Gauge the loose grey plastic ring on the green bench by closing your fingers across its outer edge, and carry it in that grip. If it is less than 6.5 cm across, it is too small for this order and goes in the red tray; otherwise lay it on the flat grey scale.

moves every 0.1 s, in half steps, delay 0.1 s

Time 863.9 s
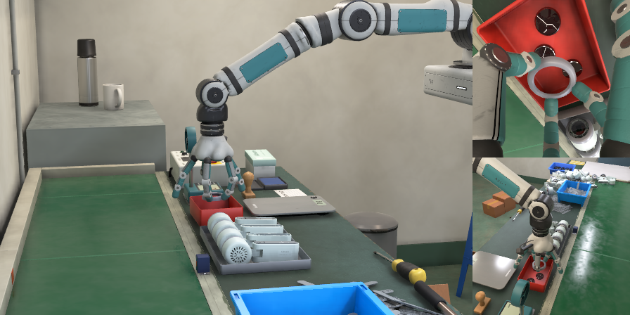C512 R484624733500600500538500407050t500468646i589471645m520527647r481527647l411471645e574516755

R502536501
R503530502
R503520502
R502510501
hold
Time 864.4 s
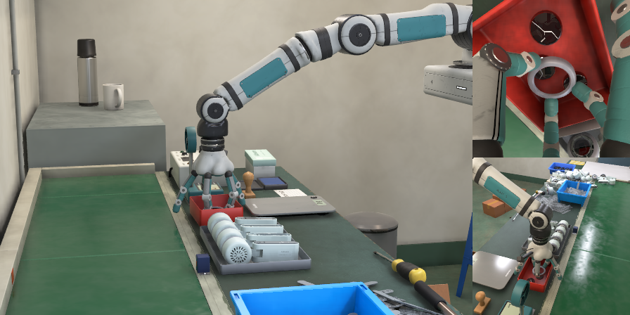C512 R484630732500600500537500407050t500468646i589471645m520527647r481527647l411471645e574523755

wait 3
Rt500508497m495493497r506493497
Rt500503499m498498499r502498499
Rt500499500m500501500r499500500
Rm500501500r499501500
Rt500499500m501501500
Rr500501500
Rt500497500m502502500r499502500
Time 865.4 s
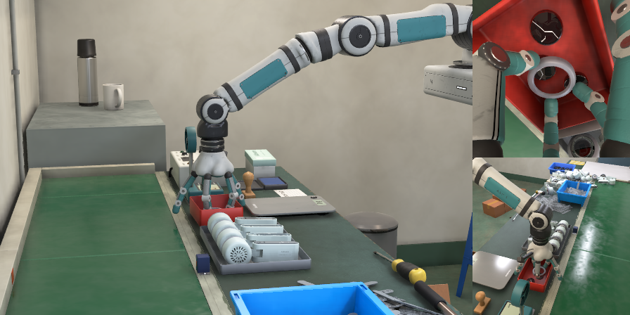C512 R484630732500600500537500407054t500466647i589471645m521529647r479528647l411471645e574523755

Rt500494500i508498496m503504500r497505500l492498496
Ri513496492r497504500l487496492
Ri513496492l487496492
Ri513496491l487496491
Ri511496491l489496491
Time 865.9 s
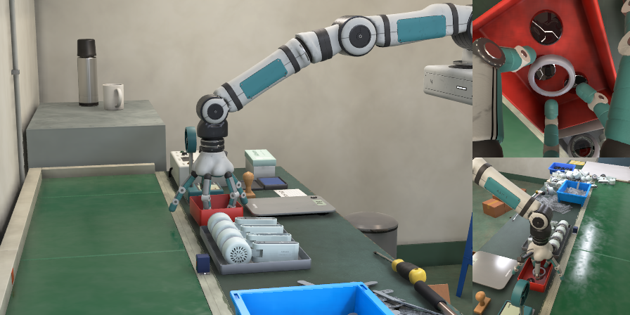C512 R484630732500600500537500407064t500460647i601467638m524533647r477533647l399467638e574523755

R502496504i509497493l491497493
R502486504i506498495l494498495
R503472502
R503454502
R503440502
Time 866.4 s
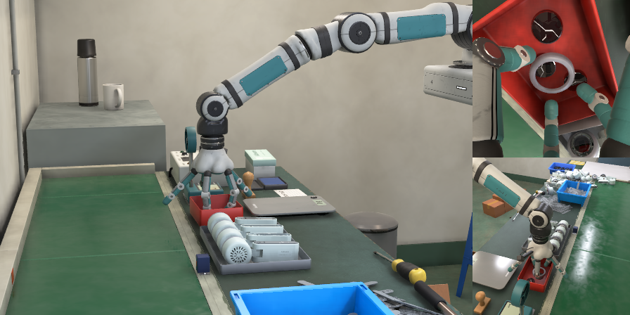C512 R484625733500600500537500407065t500460647i613463629m524533647r476533647l387463629e574517755

R508424503
R514416505
R520422506
R526436508
R526452508
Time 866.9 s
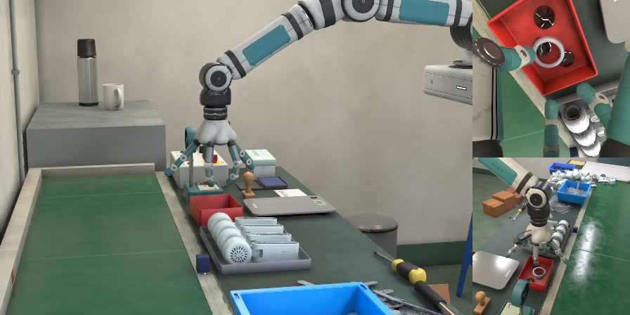C512 R487607733499600500537500407065t500460647i613463629m524533647r476533647l387463629e577496756

R520468506
R511484505
R505494503
hold
hold
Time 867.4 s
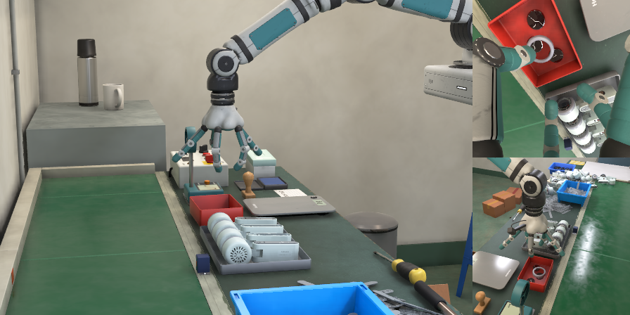C512 R490602734500600500537500407065t500460647i613463629m524533647r476533647l387463629e578491756

hold
hold
hold
hold
hold
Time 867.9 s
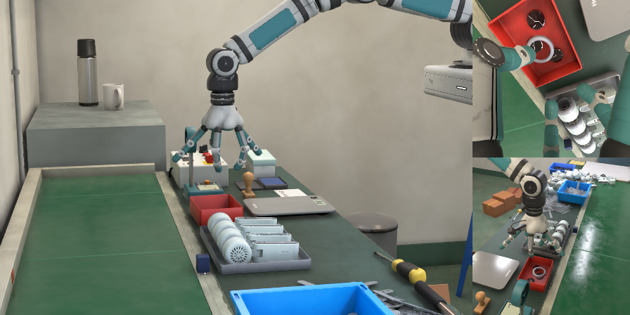C512 R490601734500600500537500407065t500460647i613463629m524533647r476533647l387463629e578491756

hold
hold
hold
hold
hold
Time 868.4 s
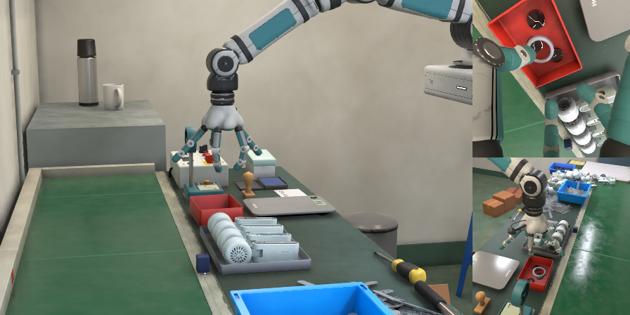C512 R490602734500600500537500407065t500460647i613463629m524533647r476533647l387463629e578491756

done
